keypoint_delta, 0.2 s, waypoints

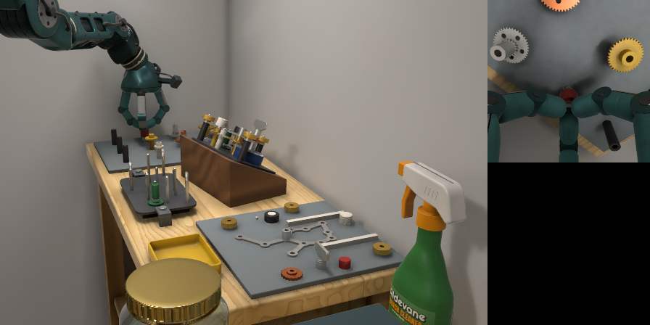R -233 341 1237, 0 100 0, -79 0 -61, 7, tips 0 -12 136, 10 6 136, -9 5 136. Base. Camera 379, 0 32 95, 100 -1 0

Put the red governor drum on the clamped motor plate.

R500501500495500496505499504t500504497i494496495m505497496 B500500500
